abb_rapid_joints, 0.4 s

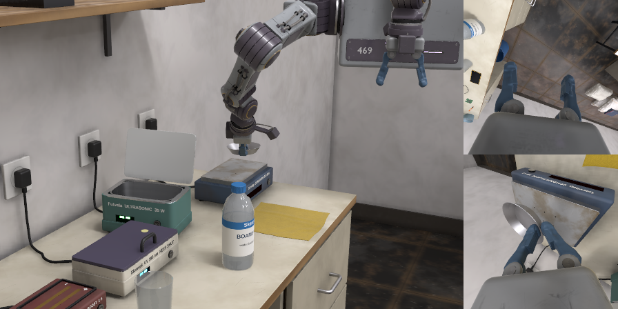R joints 82 21 -36 128 -21 11 49, -30 -393 149, -57 -4 -82, 82 5 -57, 2. L joints 144 -6 61 102 43 -46 23, 309 -24 414, 0 0 -100, 0 100 0, 72. Torso joints 673. Base. Camera 1713 -195 660, -95 -13 -29, -13 99 1
T_ROB_R: MoveAbsJ [82.3,20.5,-35.6,128.0,-21.1,11.2,49.0], vmax, fine, tool0;
T_ROB_R: g_MoveTo 2.5;
T_ROB_L: MoveAbsJ [143.8,-5.6,61.1,101.5,43.4,-45.7,22.7], vmax, fine, tool0;
T_ROB_L: g_MoveTo 72.0;
Set_torso [673.1];
Set_base [0.0,0.0,0.0];

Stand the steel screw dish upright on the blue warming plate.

T_ROB_R: MoveAbsJ [82.4,20.4,-35.5,128.0,-21.0,11.0,49.1], vmax, fine, tool0;
T_ROB_R: g_MoveTo 0.0;
T_ROB_L: MoveAbsJ [143.7,-5.6,61.1,101.4,43.4,-45.7,22.6], vmax, fine, tool0;
Set_base [2.8,0.3,0.1];
